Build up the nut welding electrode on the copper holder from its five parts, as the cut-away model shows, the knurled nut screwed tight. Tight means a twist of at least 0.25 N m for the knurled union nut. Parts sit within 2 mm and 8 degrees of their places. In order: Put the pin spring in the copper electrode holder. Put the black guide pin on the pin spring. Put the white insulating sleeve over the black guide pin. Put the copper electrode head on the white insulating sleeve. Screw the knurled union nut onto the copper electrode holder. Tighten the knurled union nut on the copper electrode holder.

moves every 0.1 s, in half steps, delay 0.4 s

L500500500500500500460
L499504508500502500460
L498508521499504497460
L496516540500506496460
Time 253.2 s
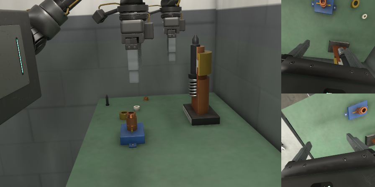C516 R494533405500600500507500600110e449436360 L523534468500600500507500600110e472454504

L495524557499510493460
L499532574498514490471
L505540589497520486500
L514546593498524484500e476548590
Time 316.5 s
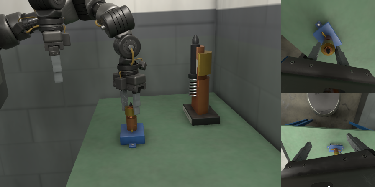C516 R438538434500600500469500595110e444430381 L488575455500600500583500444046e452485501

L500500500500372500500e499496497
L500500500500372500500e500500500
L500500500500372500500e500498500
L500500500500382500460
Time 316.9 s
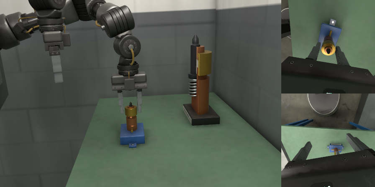C516 R438538434500600500469500595110e445430381 L488575456500600500596500530046e452485501

L500500500500422500460
L500500500500468500460
L500500500500494500460
L499500497498500499490
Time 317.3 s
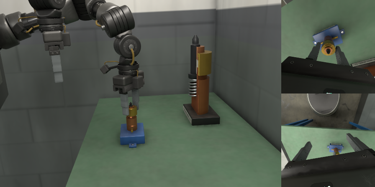C516 R438538434500600500469500595110e445430381 L488575456500600500537500593046e452485501

L499500497498500499490
L499500497500500500490
hold
hold
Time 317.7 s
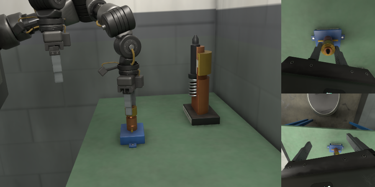C516 R438538434500600500469500595110e445430381 L488575456500600500524500597039e452486502

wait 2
L499500497500550500500e496484494
L499500497500600500500
L499500497499626502500
L499500497499628502500e493470486
L499500497500630500500
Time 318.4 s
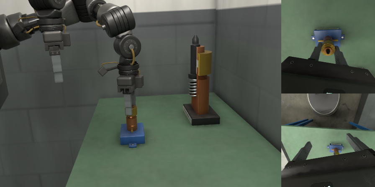C516 R438538434500600500469500595110e445430381 L488575456500600501526499597039e452485501

L499500497500626500500
L499500497499628502500e493472482
L499500497499628502500
L499500497500626500500
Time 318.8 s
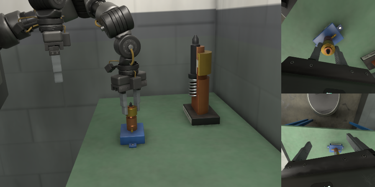C516 R438538435500600500469500595110e444430381 L488575456500600500590499543039e451479499

L499500497500626500500e492472477
L499500497500628500500e493478480
L499500497500628500500e497488488
L499500497500626500500e500498496
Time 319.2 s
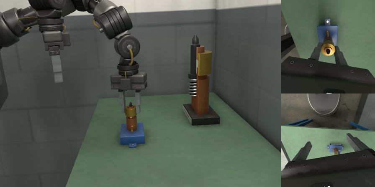C516 R438538434500600500469500595110e444430381 L488575456501600500590499456039e449474495

L499500497500628500500e500498496
L499500497500628500500e501502498
L499500497500626500500e502504501
L499500497500628500500e501500498
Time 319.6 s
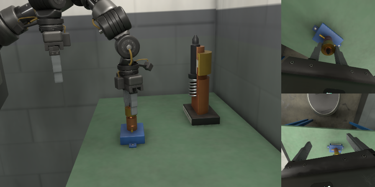C516 R438538434500600500469500595110e444430381 L488575456500600500522499402039e448471493

L499500497500628500500e502502501
L499500497500628500500e502502501
L499500497500626500500e500500500
L499500497500626500500e500502500
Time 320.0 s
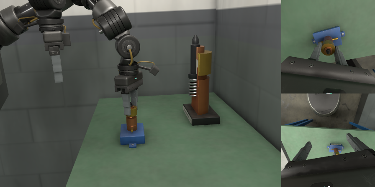C516 R438538434500600500469500595110e444430381 L488575456500600500437500422039e448471492

L499500497500626500500
L499500497500628500500e500500500
L499500497500620500510
L499500497500582500507
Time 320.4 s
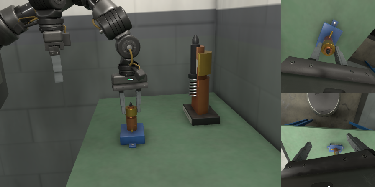C516 R438538435500600500469500595110e445430381 L488575456500600500400500501039e448471492

L501500498500530500500
L500498500500460500500
L499500502500406500500
L499500502500378500500
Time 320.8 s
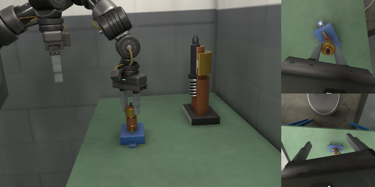C516 R438538435500600500469500595110e444430381 L488575456500600500435500576047e448470491

L501500503500374500500
L500500500500374500500
L500500500501372498500
L500500500501374498500
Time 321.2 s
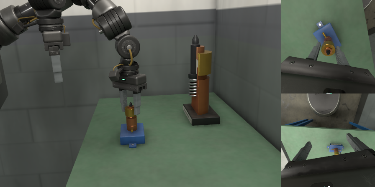C516 R438538434500600500469500595110e444430381 L487575455499600500412499548046e449473494

L500500500500374500500
L500500500500374500500
L500500500500374500500e505522509
L500500500500372500500
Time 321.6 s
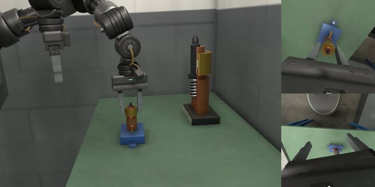C516 R438538434500600500469500595110e444430381 L487575455500600500408500462046e451479499

L500500500500372500500e502506501
L498500499500374500500
L500500500500374500500e501500498
L500500500500374500500e501502498
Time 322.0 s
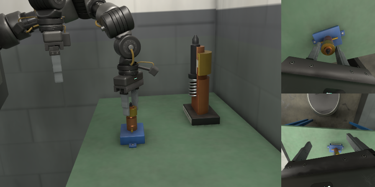C516 R438538434500600500469500595110e444430381 L488575456500600500472500404046e452485501

L500498500500372500500e500494496
L498500499500372500500e501502498
L500500500500374500500e501500498
L500500500499374502500e501502498
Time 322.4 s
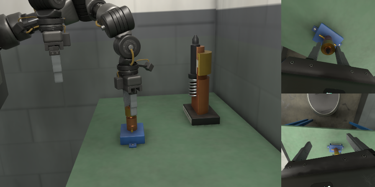C516 R438538434500600500469500595110e444430381 L488575456500600500557500418046e452485501

L500500500500374500500e499494497
L500500500500372500500e501500498
L498500499500374500500e501498498
L500500500500374500500e501506503
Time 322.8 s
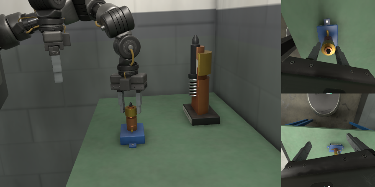C516 R438538434500600500469500595110e444430381 L488575456500600500600500494046e452485501

L500500500500382500460e499496497
L500500500500420500460
L498498499500468500460
L498500499500494500490
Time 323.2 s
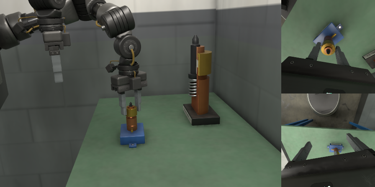C516 R438538434500600500469500595110e445430381 L488575456500600500567500574046e452485501

L498500499500500500490
L498500499500500500490
hold
hold
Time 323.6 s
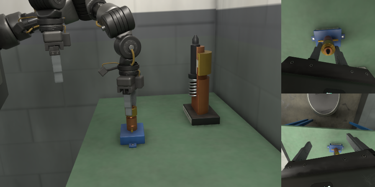C516 R438538434500600500469500595110e444430381 L488575456500600500526500596039e452485501

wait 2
L498500499500550500500
L498500499500600500500e495478491
L498500499500626500500
L498500499500628500500e492468483
L498500499500630500500
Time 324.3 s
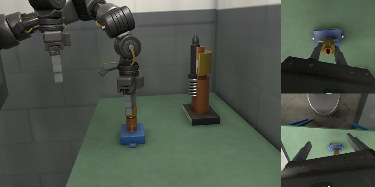C516 R438538434500600500469500595110e444430381 L488575456500600500537500593039e452484501

L498500499500630500500
L498500499500628500500e493472480
L500500500500626500500
L500500500500626500500
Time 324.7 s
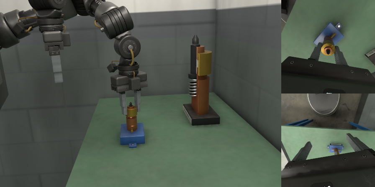C516 R438538434500600500469500595110e444430381 L488575456500600500595500530039e450478498

L500500500500628500500
L500500500500626500500e496484485
L500500500501628498500e500496496
L501500498501628498500
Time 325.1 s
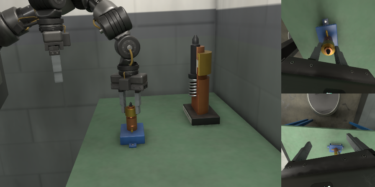C516 R438538434500600500469500595110e444430381 L488575456500600499583500444039e449473494

L501500498500628500500e501502498
L501500498500626500500e500502500
L501500498500626500500e500502500
L501500498500628500500e501502503
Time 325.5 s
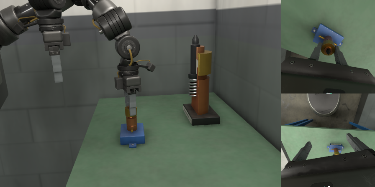C516 R438538434500600500469500595110e445430381 L487576456500600500507500400039e448471492

L501500498500628500500
L501500498500628500500e500498500
L499500497500628500500e501504503
L499500497500626500500e501504503
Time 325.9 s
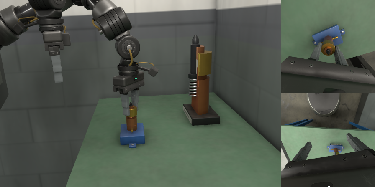C516 R438538434500600500469500595110e444430381 L487576456500600500427500431039e448471493

L499500497500626500500e500500500
L499500497500626500500
L499500497499620502510
L499500497499582502507
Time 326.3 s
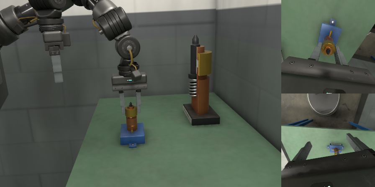C516 R438538434500600500469500595110e445430381 L488576456500600500401500515039e448471492

L499500497500530500500
L498498499500462500500
L500498500500406500500
L501500503500376500500
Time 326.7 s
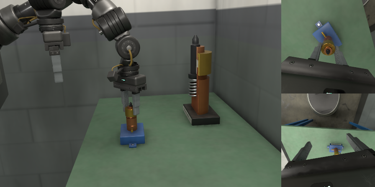C516 R438538434500600500469500595110e445430381 L488576456500600500440500580043e448469490

L501502503500372500500
L500500500500372500500
L499500497500372500500
L500500500500374500500
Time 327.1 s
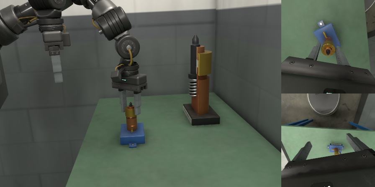C516 R438538434500600500469500595110e445430381 L488576455500600500409500541046e449472493

L500500500500374500500
L500500500500374500500e506524511
L500500500500374500500
L500500500502374501500
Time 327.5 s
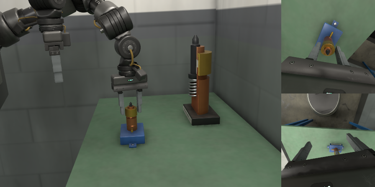C516 R438538434500600500469500595110e445430381 L488576455500600500411500454046e450478498

L498500499500374500500
L500500500500372500500e503512503
L500500500500374500500e501500498
L500500500500372500500e499490491
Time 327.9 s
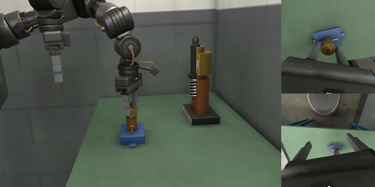C516 R438538434500600500469500595110e445430381 L488576456500600500480500402046e452484501

L498500499500376500500
L498500499500374500500e499496497
L500500500500372500500
L502498501500372500500e500496496
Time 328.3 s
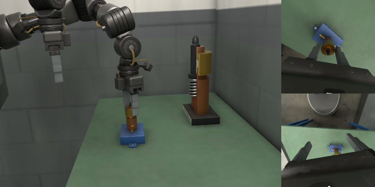C516 R438538434500600500469500595110e445430381 L488576456500600500565500424046e452485501

L500500500499374502500
L500498500500372500500e499494497
L498500499500372500500e500500500
L500498500500372500500e499492497
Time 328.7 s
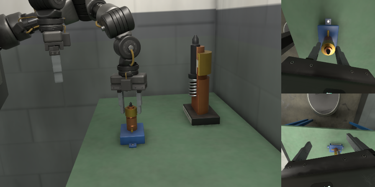C516 R438538434500600500469500595110e444430381 L488576456500600500600500502046e452486501

L498502499500382500460
L500500500500424500460
L500502500500468500460
L499500497500494500460
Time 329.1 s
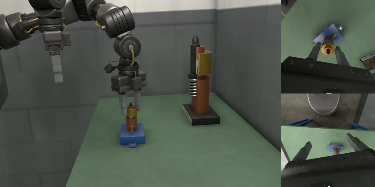C516 R438538434500600500469500595110e444430381 L488576455500600500560500580046e452485501

hold
hold
hold
hold
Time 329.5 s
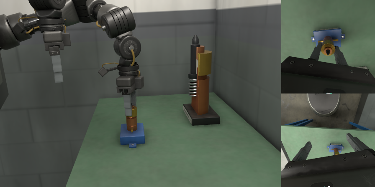C516 R438538434500600500469500595110e445430381 L488576456500600500529500596039e452487501

L499500497500550500500e496482494
L499500497500600500500
L499500497500626500500
L499500497500628500500e493472486
L499500497500626500500
L499500497500628500500
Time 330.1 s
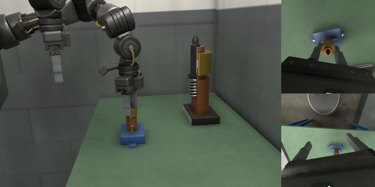C516 R438538434500600500469500595110e445430381 L488576456500600500558500582039e452484501

L499500497500628500500e493470482
L499500497500628500500
L499500497500626500500
L499500497500628500500e493472475
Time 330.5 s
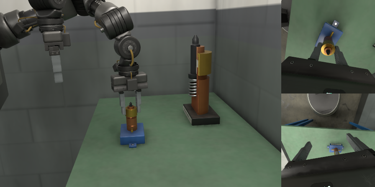C516 R438538434500600500469500595110e444430381 L488576456500600500600500506039e450479498

L499500497500630500500e494476478
L499500497500628500500e497488486
L499500497500628500500e499498497
L499500497500622500500e499500497
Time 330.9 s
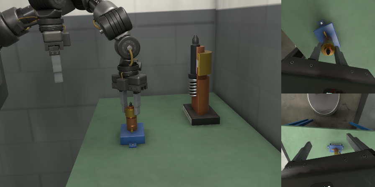C516 R438538435500600500469500595110e444430381 L488576456500600499567500425039e449473494

L499500497500604500500e503506503
L499500497500580500500
L499500497500566500500
L499500497500562500500e498500499
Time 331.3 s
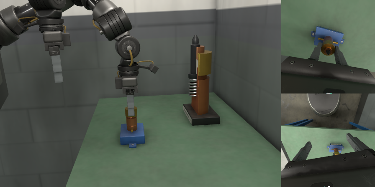C516 R438538435500600500469500595110e444430381 L488576456500600500484500401039e448471493

L499500497500562500500
L499500497500564500500e500500500
L499500497500564500500e502502501
L499500497500564500500e501506507
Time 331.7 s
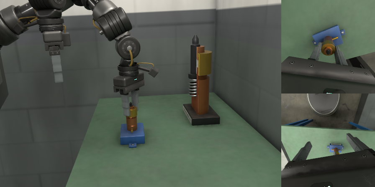C516 R438538434500600500469500595110e445430381 L488576456500600500437500422039e448471492

L499500497500562500500
L499500497500562500500
L499500497498562499500e501502503
L499500497498564499500
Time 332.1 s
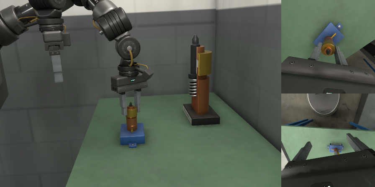C516 R438538434500600500469500595110e444430381 L488576456500600500409500458039e449472492

L499500497500566500500e500500500
L500500500500490500500e500502500
hold
hold
